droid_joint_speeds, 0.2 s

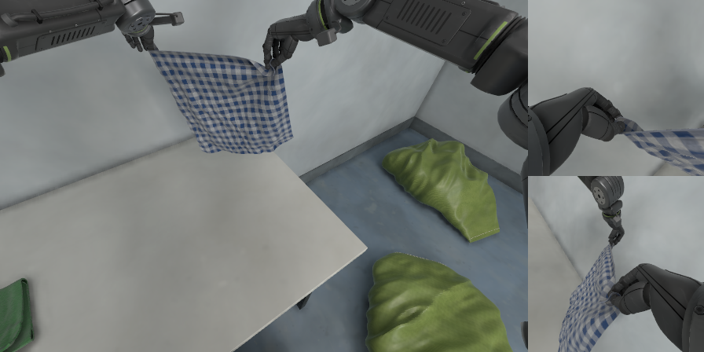R joints 106 26 -97 67 125 -44 -27, 658 -23 1225, 15 27 -95, 49 82 31, 0, tips 12 44 100, 18 49 106, 3 49 107, -11 40 102, -24 42 92. L joints 116 30 -118 66 61 -57 72, 751 273 1226, 34 15 -93, -85 -37 -38, 0, tips 14 -37 103, 17 -48 106, 4 -45 103, -11 -42 103, -23 -43 92. Torso joints 792. Base. Head 0 49. Camera 138 -2 1459, 65 0 -76, 0 -100 0

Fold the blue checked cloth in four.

[-0.02, -0.02, 0.01, -0.05, 0.01, -0.02, -0.03, 1.00, 0.000, 0.000, 0.000, 0.000, 0.000, 0.000, 0.000, 0.000, 0.000, 0.000, 0.000, 0.000, 0.000, 0.000, 0.000, -0.02, -0.02, 0.00, -0.05, 0.01, 0.01, -0.02, 1.00, 0.000, 0.000, 0.000, 0.000, 0.000, 0.000, 0.000, 0.000, 0.000, 0.000, 0.000, 0.000, 0.000, 0.000, 0.000, 0.000, -0.159, 0.139, -0.34, 0.00, 0.00]
